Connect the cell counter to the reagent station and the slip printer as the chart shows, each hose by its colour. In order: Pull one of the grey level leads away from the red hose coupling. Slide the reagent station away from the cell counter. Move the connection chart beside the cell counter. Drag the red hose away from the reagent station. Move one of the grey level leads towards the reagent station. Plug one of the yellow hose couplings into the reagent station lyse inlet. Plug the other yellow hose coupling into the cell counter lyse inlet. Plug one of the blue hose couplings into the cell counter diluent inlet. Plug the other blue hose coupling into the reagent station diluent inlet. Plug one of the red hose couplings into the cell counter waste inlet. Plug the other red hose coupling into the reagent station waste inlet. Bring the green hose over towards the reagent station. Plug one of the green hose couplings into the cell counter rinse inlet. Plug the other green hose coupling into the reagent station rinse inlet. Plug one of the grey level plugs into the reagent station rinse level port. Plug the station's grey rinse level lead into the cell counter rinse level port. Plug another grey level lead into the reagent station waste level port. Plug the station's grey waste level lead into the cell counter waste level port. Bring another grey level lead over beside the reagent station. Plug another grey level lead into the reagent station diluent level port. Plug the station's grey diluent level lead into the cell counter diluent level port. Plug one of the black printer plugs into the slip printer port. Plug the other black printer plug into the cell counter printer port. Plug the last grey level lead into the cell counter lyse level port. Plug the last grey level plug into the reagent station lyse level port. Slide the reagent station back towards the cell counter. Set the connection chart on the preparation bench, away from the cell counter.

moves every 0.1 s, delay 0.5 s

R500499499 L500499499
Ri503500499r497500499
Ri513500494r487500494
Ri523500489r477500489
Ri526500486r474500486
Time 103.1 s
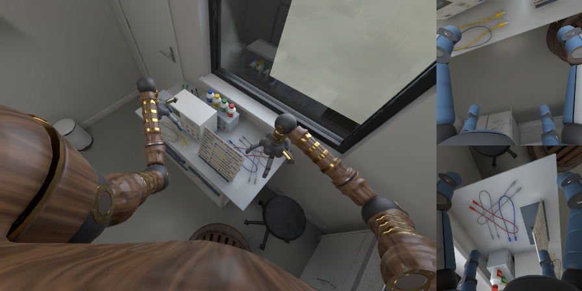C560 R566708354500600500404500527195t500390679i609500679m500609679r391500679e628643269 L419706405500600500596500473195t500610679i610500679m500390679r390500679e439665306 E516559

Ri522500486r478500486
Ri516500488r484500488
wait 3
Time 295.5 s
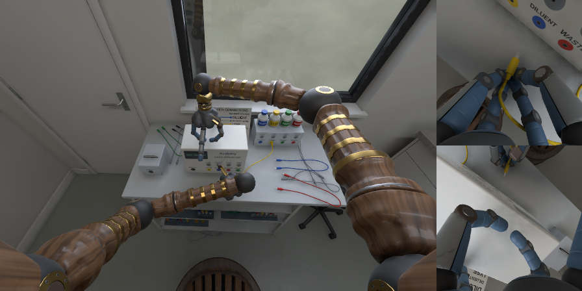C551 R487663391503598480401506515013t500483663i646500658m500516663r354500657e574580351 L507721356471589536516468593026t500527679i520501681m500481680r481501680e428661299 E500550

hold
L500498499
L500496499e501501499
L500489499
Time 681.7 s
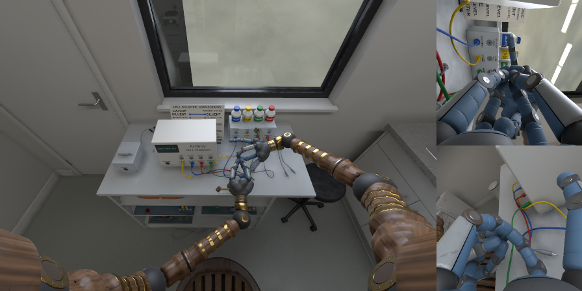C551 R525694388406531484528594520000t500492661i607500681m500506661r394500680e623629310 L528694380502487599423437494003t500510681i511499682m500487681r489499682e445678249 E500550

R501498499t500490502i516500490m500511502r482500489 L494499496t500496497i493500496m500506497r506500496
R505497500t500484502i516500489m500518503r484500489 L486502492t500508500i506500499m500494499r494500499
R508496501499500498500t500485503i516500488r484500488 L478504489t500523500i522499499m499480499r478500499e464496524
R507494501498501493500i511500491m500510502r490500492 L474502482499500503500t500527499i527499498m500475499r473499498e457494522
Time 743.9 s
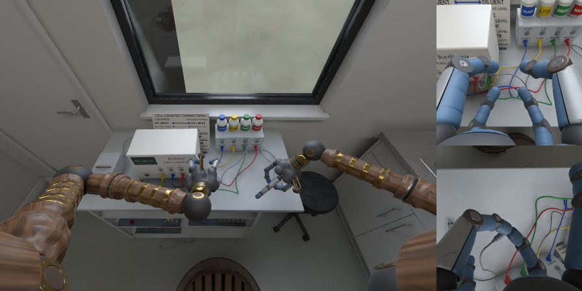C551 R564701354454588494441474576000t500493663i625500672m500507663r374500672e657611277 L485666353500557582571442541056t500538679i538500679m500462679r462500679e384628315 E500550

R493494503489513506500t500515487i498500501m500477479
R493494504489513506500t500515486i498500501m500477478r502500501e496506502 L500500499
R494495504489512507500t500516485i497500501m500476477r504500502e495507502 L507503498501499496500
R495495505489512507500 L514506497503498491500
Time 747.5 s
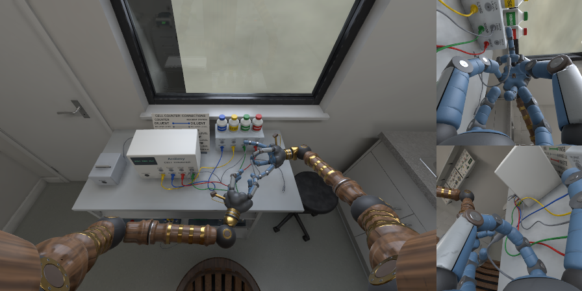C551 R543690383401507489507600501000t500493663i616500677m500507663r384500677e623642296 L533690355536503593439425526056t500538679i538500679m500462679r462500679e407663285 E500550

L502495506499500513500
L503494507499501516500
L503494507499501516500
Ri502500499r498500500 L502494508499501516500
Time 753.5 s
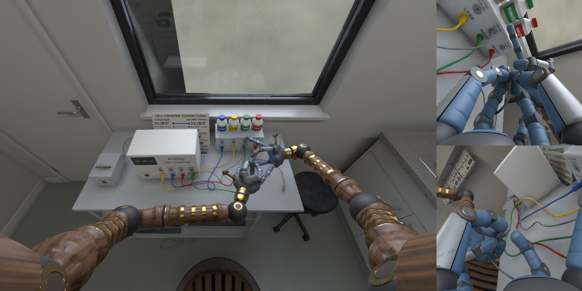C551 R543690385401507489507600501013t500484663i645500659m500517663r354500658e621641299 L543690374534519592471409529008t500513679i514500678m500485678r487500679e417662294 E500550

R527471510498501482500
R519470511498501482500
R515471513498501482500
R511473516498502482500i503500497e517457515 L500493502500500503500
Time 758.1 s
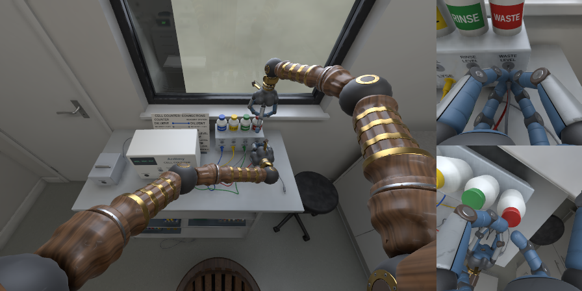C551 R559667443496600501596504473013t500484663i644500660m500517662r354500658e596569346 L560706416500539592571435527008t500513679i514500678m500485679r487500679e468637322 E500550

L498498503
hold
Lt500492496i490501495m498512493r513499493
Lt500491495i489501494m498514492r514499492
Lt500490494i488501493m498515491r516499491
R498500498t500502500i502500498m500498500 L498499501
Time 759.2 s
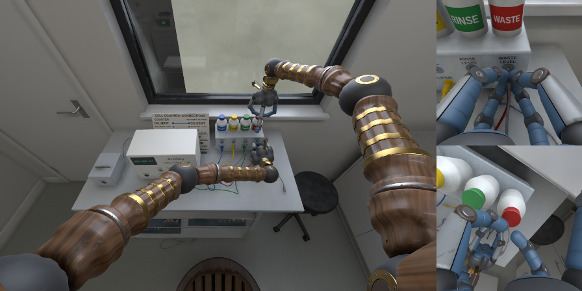C551 R559668443496600501596504473013t500484663i644500660m500516663r354500658e596569347 L560706418501539592571435527007t500512678i514500678m500486678r487500679e468636322 E500550

R500510499i493500506r508500506 L498499503
R500511499t500507496i492500506m500488491r508500506
R500513498t500506497i494500504m500488492r508500506
R500514498t500494507i511500491m500507508r489500491
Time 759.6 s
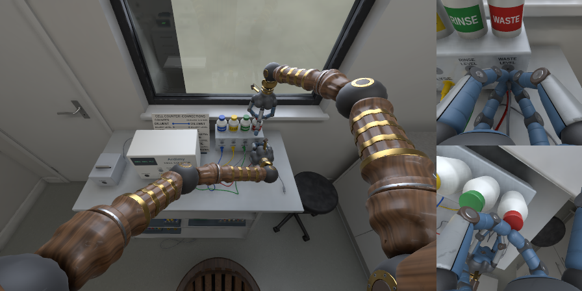C551 R559672443496600501596504473000t500490658i642500661m500509657r357500660e595572347 L560706419501539592571435527007t500512678i513500677m500486678r487500679e469636323 E500550

Rt500497504i510500492m500501503r491500493 L498500503
Rt500503500i503500497m500492496r497500498
Rt500509496i495500504m500484489r508500506
Rt500509496i492500506r508500506 Lt500488493i485502491m499518489r520499488
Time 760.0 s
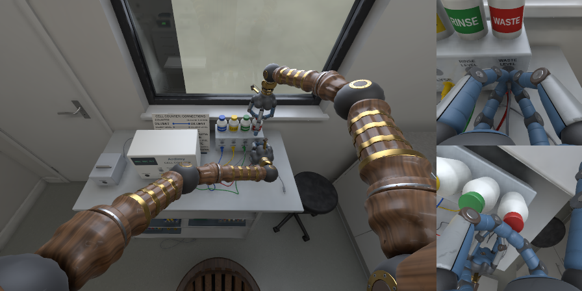C551 R559673444496600502596504473000t500492655i633500668m500507654r366500667e595573348 L560706420501539592571435527007t500512678i513500677m500486678r487500679e470636324 E500550

Ri492500506r508500506 L498499504t500481488i476502484m499528482r530499480
Ri492500505r508500505 L498499505t499478485i471502480m499532477r534499475
Ri492500505r508500505 L497500507t499478485r534499475
Ri492500505r508500505 L497500510m499532477
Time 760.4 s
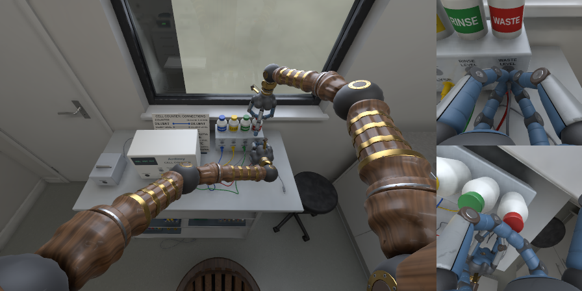C551 R559673444496600502596504473000t500492654i639500663m500506654r360500662e595573349 L560707420501539592571435527007t500512678i513500677m500486678r487500679e470636324 E500550

Ri492500505r508500505 L497499512
Ri493500504r508500504 L496499513
Rr505500502 Li470500479m501532477r534500475
Rr503500501
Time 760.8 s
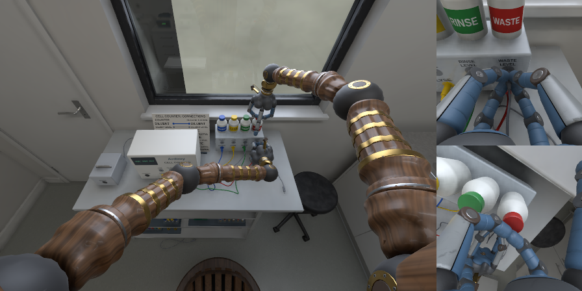C551 R559673445496600502596504473000t500492655i629500670m500506654r372500671e594573349 L560706421501539592571435527005t500511678i513500677m500486678r488500679e470636324 E500550

Ri498500501r504500501
hold
L497499505
Ri499500500 L497499502
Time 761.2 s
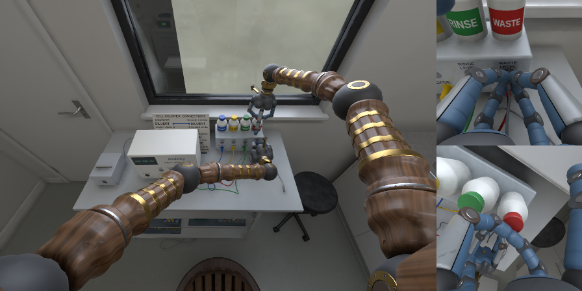C550 R559673445496600502596504473000t500492655i621500675m500506654r381500676e594573349 L560706423501539592571435527005t500511677i512499677m499486678r487500679e471635324 E500550

L498499499
Ri499500500 L498499496
Ri497500501
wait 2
R500500499t500507496i502500499m500487491r497500499 Lt500488493i484500490m500517490r518500489
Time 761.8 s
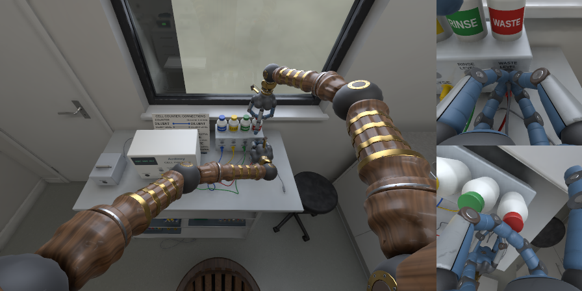C551 R559673445496600502596504473000t500492655i619500676m500506654r385500677e594573349 L560706422501539592571435527006t500511678i513499677m500486678r487500679e470636324 E500550

R500486499t500500501i514500493m500497499r485500493 Lt500499500i499500500m500501500r501500500
R500470497500495500500t500491505i524500486m500510505r481500490e503483500 Lt500501500i501500500m500499500r499500500
R502458493501488500500t500488506i522500486m500515507r478500486e508475498 L498498497t500501500i501500500m500499500r499500500
R507462488501484499500i518500486r484500489 L498496498t500502499i502500499m500499499r499500499
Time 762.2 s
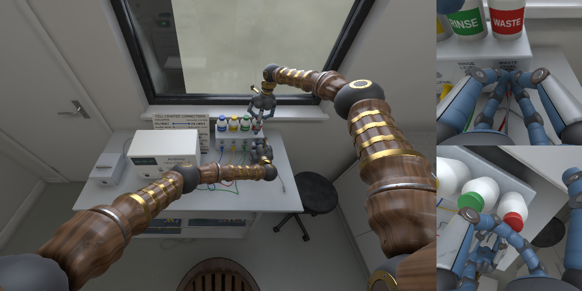C551 R559673444496600502596504473000t500492655i616500677m500506654r385500677e595573348 L560706421501538592571435527006t500511678i513500677m500486678r488500679e470636323 E500550

R512471485500482499500r487500490 L499495496t500502499i502500499m500498499r498500499
R515482483500481500500t500498501i506500495 L500493486t500509499i509500500m500491499r490500498
R516491482500481500500r497500497 L500491475t500515501i515500502m500484499r484500498e493501499
R516497481500481500500 L499486463t500519501i520500502m500480500r480500499e489503499
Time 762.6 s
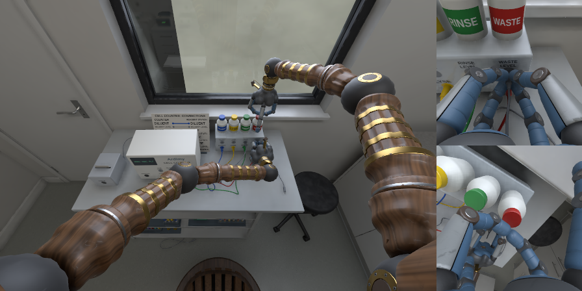C551 R559661442496600502598504482008t500485660i636500666m500512659r367500668e599563345 L559705419500539592571435527010t500514679i515500678m500484679r485500680e468636322 E500550

R516500481500482500500r498500498 L499479456t500516501i517500502m500485501r484500501e487505499
R515504481500482500500r496500496 L499472455i510500500m500492501r491500501
R515505483500481499500 L497465459i504500500
R514506483500481499500 L487465464
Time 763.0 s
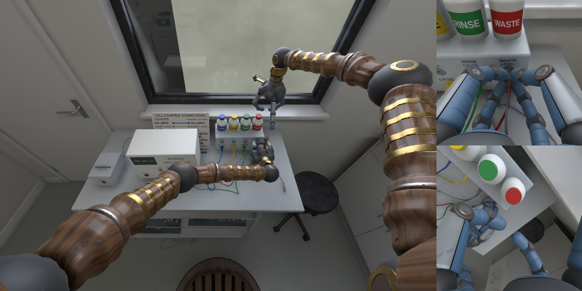C551 R566653436497600502599503510021t500479663i646500657m500520662r356500659e609557341 L560703414501539592571435527026t500522678i522500677m500476678r477500678e465636323 E500550

R514506484500482500500e512504493 L475469466
R513506484500482500500 L466473467500499497500
R512505484500481499500r497500497 L462476468499499493500
R512506484500481499500 L459478470497500491500
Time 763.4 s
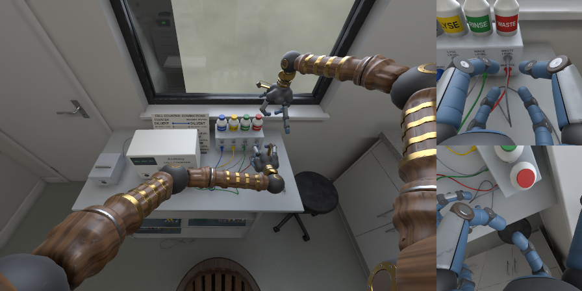C551 R573655428497600502592502538021t500479663i646500657m500521663r357500660e619557336 L560691396501539592571435527055t500537679i537500679m500462679r462500679e457638324 E500550

R513506485500482500500r496500496 L457480471497500490500
R512507486500482500500e510505492 L456483471496500488500
R512507486500481500500e508504494 L455485472496500488500
R512507485500481499500 L453487474496500488500
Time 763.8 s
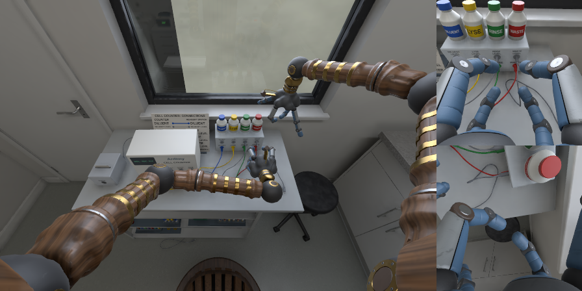C551 R579658422497600501577501563021t500479663i646500657m500521663r357500660e626557331 L547679381504540592567431527056t500538679i537500679m500462679r462500679e441641323 E500550

R512507485500482499500 L452489475495499488500
R512507486500482500500 L451490476495499489500
R512507486500481500500 L454491477496500491500
R512508486500481499500e508505492 L463493481497500494500
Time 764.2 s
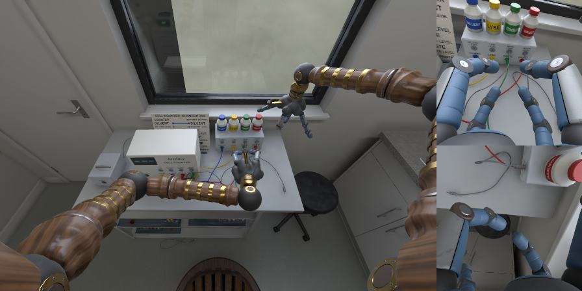C551 R585661416497600501556501583021t500479663i646500657m500521663r357500661e633559326 L529672369512544589555423531056t500538679i537500679m500462679r462500679e417644317 E500550

R512507486500482499500e507504493 L473496487498499496500
R512507486500482500500e508505492 L486498493
R512508486500482500500e508506492 L495499497
R513508486500481500500e508504491
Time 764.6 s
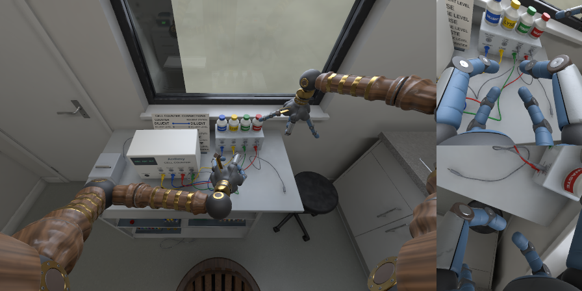C551 R592665410497600501530500595021t500479663i646500657m500521663r357500661e639561321 L510668358521547586542416536056t500538679i537500679m500462679r462500679e392641308 E500550

R512508486501481500500 L499500500500500500500
R511507486501482499500 L499500499
R510507486500482499500
R512508486500481499500
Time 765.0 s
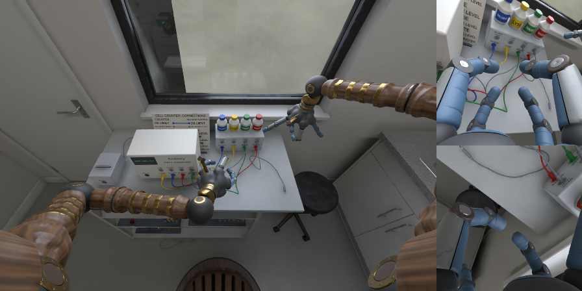C551 R597669405498600500502500600021t500479663i646500657m500521663r357500661e644562317 L503666355522548585539416537056t500538679i537500679m500462679r462500679e384639304 E500550

R512509486500481500500e507505491
R512510485500482500500
R512510485500482499500
R512510485500481499500
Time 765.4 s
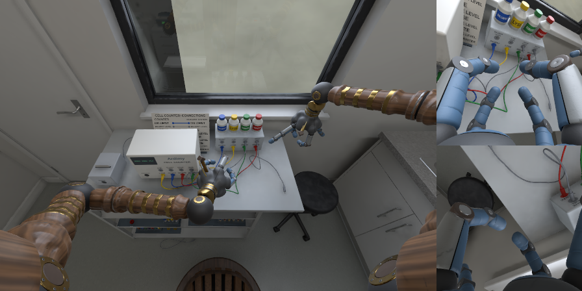C551 R603672399498600501473499596021t500479663i646500657m500521663r357500661e648563311 L503666355522548585539416537056t500538679i537500679m500462679r462500679e384639304 E500550

R512510486500481500500
R512511485500482500500e506506491
R513513485500482499500e505504492
R512514485500481499500e504508494
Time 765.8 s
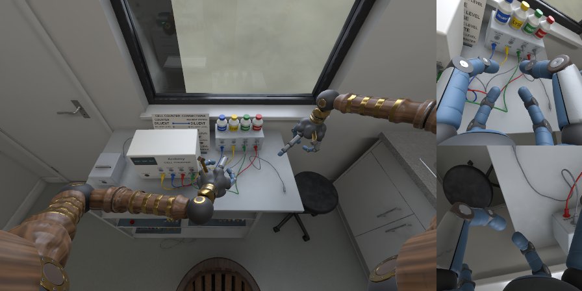C551 R609677393499600500446499584021t500479663i646500657m500521663r357500661e652566306 L503666355522548585539416537056t500538679i537500679m500462679r462500679e384639304 E500550

R512516485500481500500e504510492 Le500501499
R512518486500482500500e504511493
R511520487500482500500e502512495 Le500497500
R510524487500482499500e502514495
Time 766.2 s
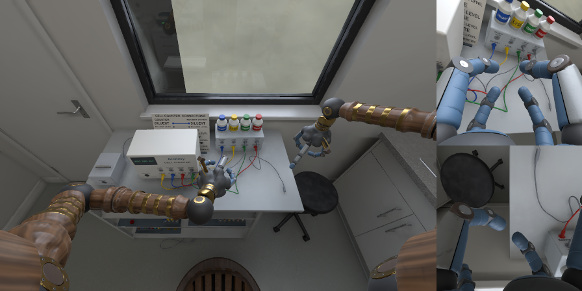C551 R615683388499600500424499565021t500479663i646500657m500521663r357500661e655568301 L502666355522548585539416537056t500538679i537500679m500462679r462500679e383639304 E500550

R510525488500482499500e500515498
R506526491500487500500e499517499
R503522495500493500500
R500514498501497499500
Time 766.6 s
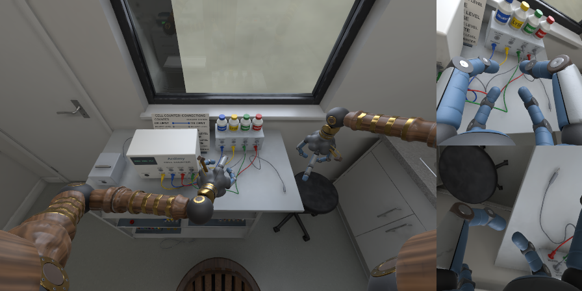C551 R620691382499600499409499541021t500479663i646500657m500521663r357500661e658571297 L502666355522548585539416537056t500538679i537500679m500462679r462500679e384639304 E500550

R499503499501499499500
hold
hold
R499499499
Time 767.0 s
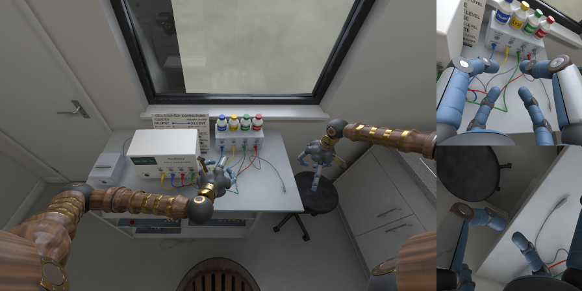C551 R624702378499600499402500522021t500479663i646500657m500521663r357500661e658578296 L502666355522548585539416537056t500538679i537500679m500462679r462500679e383639304 E500550

hold
B498503500
B493512500
R498498498500500500500 B485526500
